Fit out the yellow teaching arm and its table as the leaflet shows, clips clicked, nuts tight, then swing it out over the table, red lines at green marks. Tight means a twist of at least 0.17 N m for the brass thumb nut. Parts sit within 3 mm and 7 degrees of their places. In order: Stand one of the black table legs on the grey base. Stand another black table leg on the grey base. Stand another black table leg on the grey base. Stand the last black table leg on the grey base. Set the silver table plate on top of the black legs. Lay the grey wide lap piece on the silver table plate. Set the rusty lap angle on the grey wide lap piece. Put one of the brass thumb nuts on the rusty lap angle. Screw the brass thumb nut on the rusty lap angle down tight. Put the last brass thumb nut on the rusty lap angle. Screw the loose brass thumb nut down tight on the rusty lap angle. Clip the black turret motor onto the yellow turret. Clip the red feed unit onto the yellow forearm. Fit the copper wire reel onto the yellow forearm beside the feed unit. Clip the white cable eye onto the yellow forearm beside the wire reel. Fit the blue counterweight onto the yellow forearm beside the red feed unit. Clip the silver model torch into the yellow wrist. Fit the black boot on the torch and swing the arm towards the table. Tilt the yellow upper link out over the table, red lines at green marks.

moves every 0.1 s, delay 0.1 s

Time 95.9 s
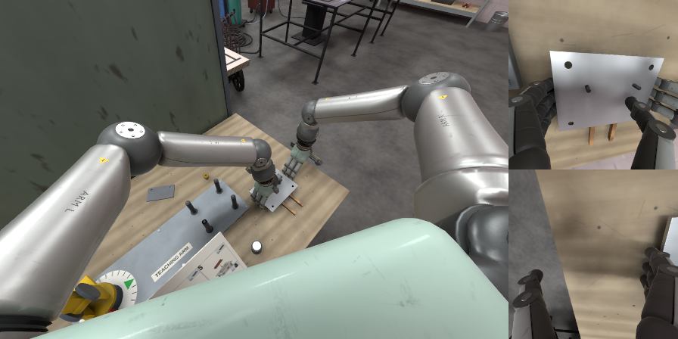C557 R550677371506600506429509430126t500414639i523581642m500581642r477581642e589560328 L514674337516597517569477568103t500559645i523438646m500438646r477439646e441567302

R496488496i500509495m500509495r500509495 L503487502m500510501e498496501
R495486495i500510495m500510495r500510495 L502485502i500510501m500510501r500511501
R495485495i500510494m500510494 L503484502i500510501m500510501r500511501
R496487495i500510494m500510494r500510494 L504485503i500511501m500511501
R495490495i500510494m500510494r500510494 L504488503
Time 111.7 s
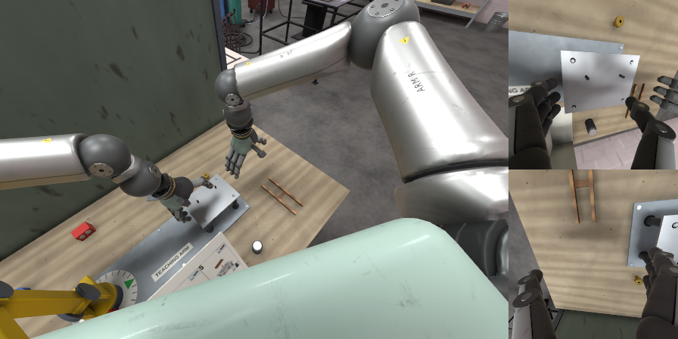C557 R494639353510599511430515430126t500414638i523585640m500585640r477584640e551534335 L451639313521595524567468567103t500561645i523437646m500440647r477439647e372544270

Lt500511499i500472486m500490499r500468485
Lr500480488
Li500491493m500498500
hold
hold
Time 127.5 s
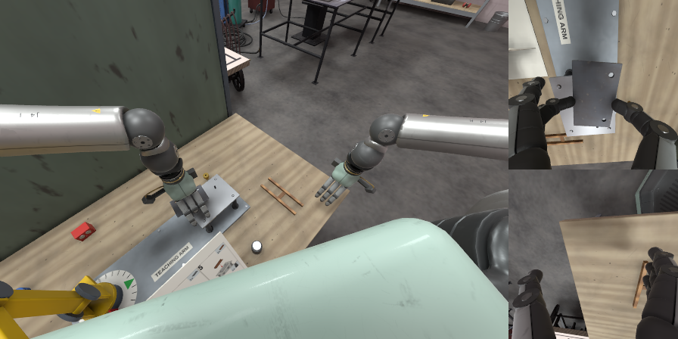C557 R576657334503599516430514430126t500414638i523585640m500585640r477584640e630553289 L447641315498600501438498579051t500536635i523422645m500467636r477422645e388538286

L522505510500493499500e521507514
L513505506
L505503502
hold
hold
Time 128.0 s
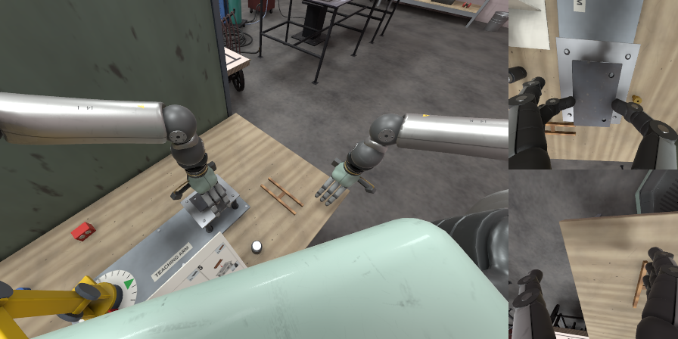C557 R576657334503599516430514430126t500414638i523585640m500585640r477584640e630553289 L458644320499600500429499570051t500536635i523422645m500467636r477422645e398541293

hold
hold
hold
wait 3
L500504499501500500500
L500508500502500500500
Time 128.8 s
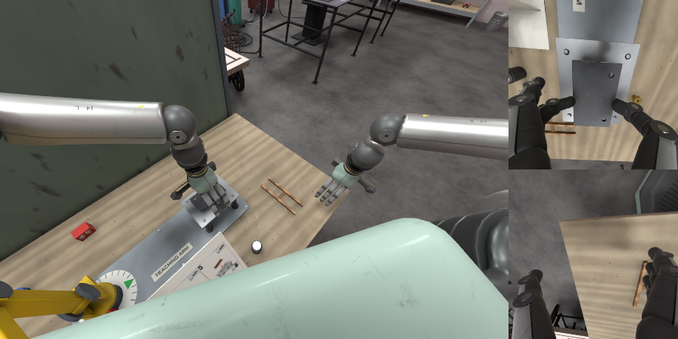C557 R576657334503599516430514430126t500414638i523585640m500585640r477584640e630553289 L458644320499600501429499571051t500536635i523422645m500467636r477422645e398541293

L499507500
L499504500
L500503499
L500503499
L500503499
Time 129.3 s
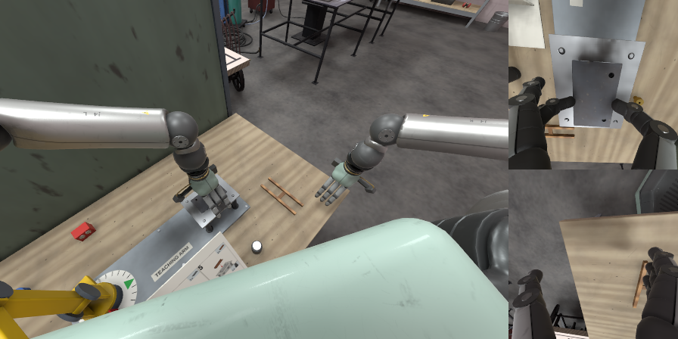C557 R576657334503599516430514430126t500414638i523585640m500585640r477584640e630553289 L459648320499600502429498571051t500536635i523422645m500467636r477422645e398544293

L499503499
hold
hold
hold
L500503498
L500509498t500483493m500525490
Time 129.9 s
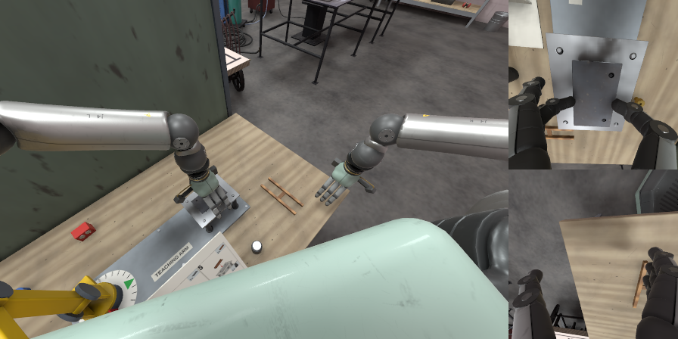C557 R576657334503599516430514430126t500414638i523585640m500585640r477584640e630553289 L458649321499600502429498571051t500536635i523422645m500467636r477422645e399545294

Lt500494498m500509498
Lt500500501m500500501
L499500499t500501502m500499502
Lm500498503
hold
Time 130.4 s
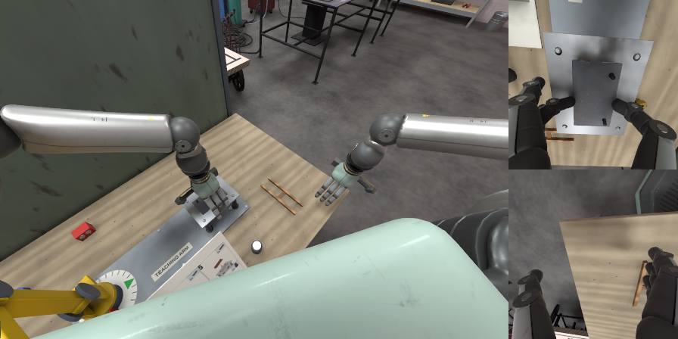C557 R576657334503599516430514430126t500414638i523585640m500585640r477584640e630553289 L458652321499600502429498571052t500536636i523422645m500467637r477422645e399546294

Lt500502502i500498499r500498499
hold
L499500499m500500501
hold
L499499498
L499498498t500500499
L499497499
L500494499
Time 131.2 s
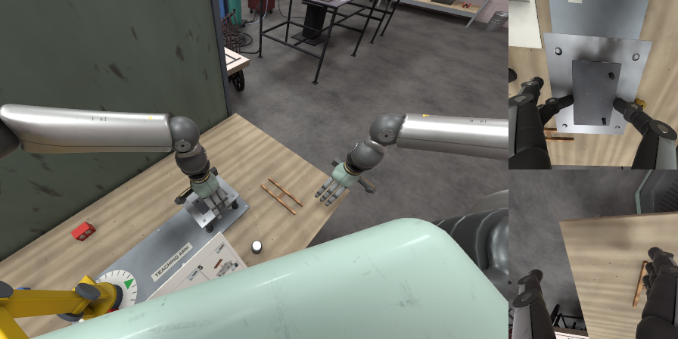C557 R576657334503599516430514430126t500414638i523585640m500585640r477584640e630553289 L458651321499600502429498571057t500539638i523420644m500464640r477420644e399546294

L500489499
L499482498i500489494m500499499r500490495
L499476498t500501500i500484491r500484491
L499477499i500484490m500498499
L499481499i500489492r500488492
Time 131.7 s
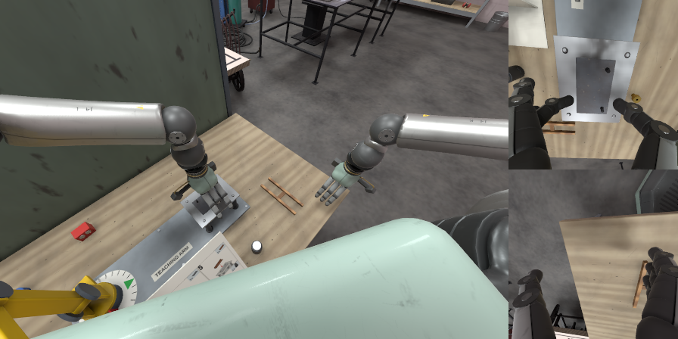C557 R576657334503599516430514430126t500414638i523585640m500585640r477584640e630553289 L458642320499600502429498571057t500539637i523408638m500464639r477409638e398542293

L500490499t500501500i500493494r500492493
Li500495495m500499500r500494495
hold
L499499499
L499499499i500498499
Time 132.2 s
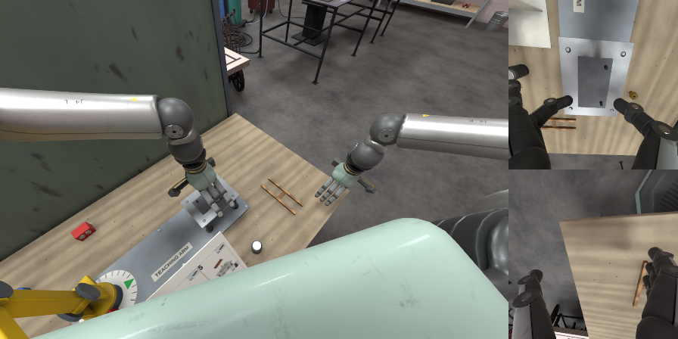C557 R576657334503599516430514430126t500414638i523585640m500585640r477584640e630553289 L458639320499600502429498571059t500539637i523399630m500462639r477398629e397539292

hold
Lt500502501m500498501
Lt500511506m500490506
Lt500523509m500480508
Lt500529507m500474507
Lt500524502m500479503
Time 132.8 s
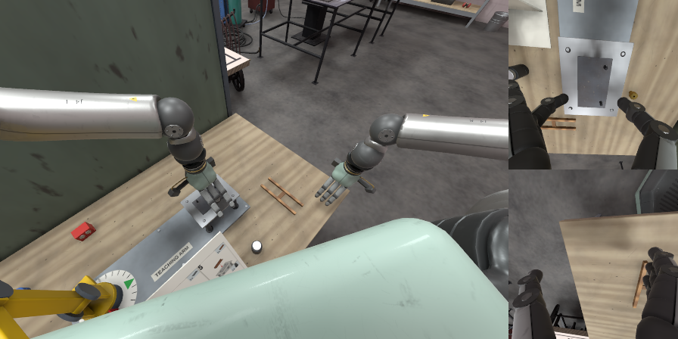C557 R576657334503599516430514430126t500414638i523585640m500585640r477584640e630553289 L458639321499600502429498571081t500550643i523397629m500451644r477398629e397539292

Lm500484500
Lt500506499m500492499
Lt500504499
Lt500502500
L498494498t500493500m500503500e500493499
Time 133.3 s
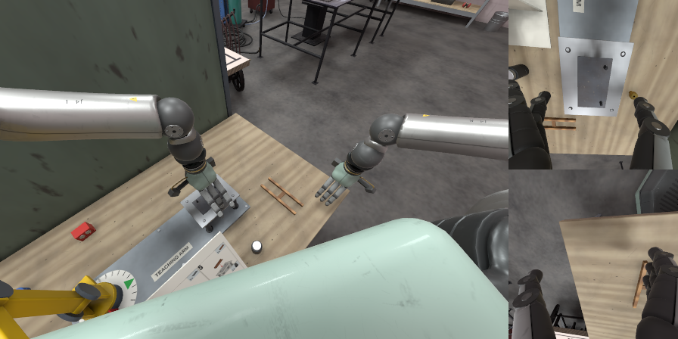C557 R576657334503599516430514430126t500414638i523585640m500585640r477584640e630553289 L458639321499600502429498571126t500574645i523397629m500426647r477398629e397539292

L493480497t500489500m500506500e495477493
L487465496501500497500t500489500m500509500e486467483
L479454493503498493500t500491500m500510500e465470467
L471448490504497489500t500493500m500510500e452477453
L467448487505496487500t500494500m500510500
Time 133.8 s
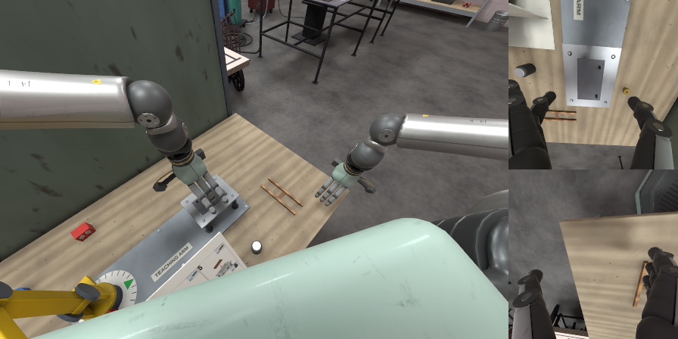C557 R576657334503599516430513430126t500414638i523585640m500585640r477584640e630553288 L453625319504600504428500570109t500563645i523397629m500436647r477398629e389527284

L465449486506495486500t500495499m500510499
L464453485506495486500t500495499m500511499
L463454484506496487500t500494499m500511500
L462456481506496487500t500493500m500511501
L460459479507496487500t500492500m500511500
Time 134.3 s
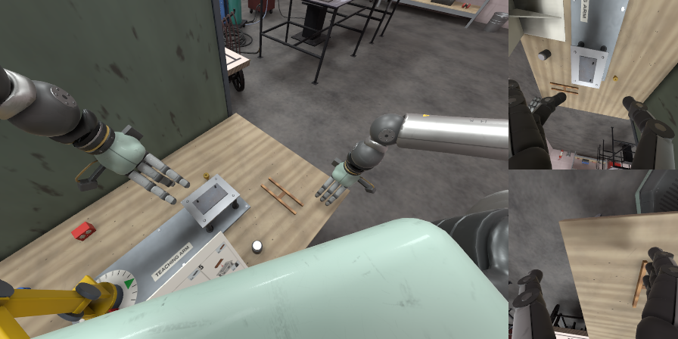C557 R576657334503599516430514430126t500414638i523585640m500585640r477584640e631553289 L435598312528594517424511564084t500555645i523397629m500452646r477398629e362526247

L458461477508497487500t500491500m500512500
L457464475508497488500t500491500m500512500
L455466472508497489500t500491500m500512500
L456471470508499491500t500492500m500512500
L455474468508500492500t500491500m500505500
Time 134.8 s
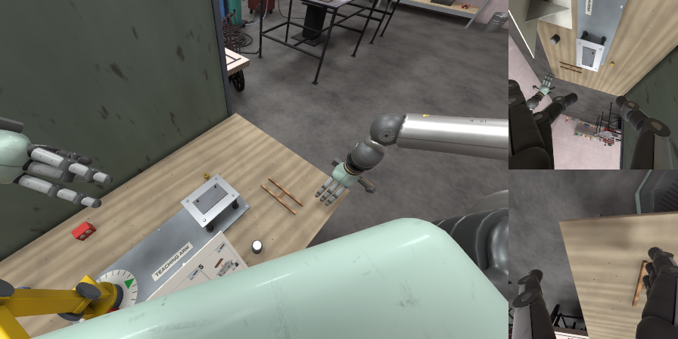C557 R576657335503599516430514430126t500414638i523585640m500585640r477584640e631553289 L412576300548581533424520562056t500543645i523397629m500470647r477398629e354542209

L460480471507500493500t500490500m500505500
L472488478505500496500t500489500m500504500
L482493485503501498500t500488500m500503500e504502484
L487495489502501500500t500498499m500504499e504494485
L488496488502501500500t500490497i500502502m500516494r500503503e506494486
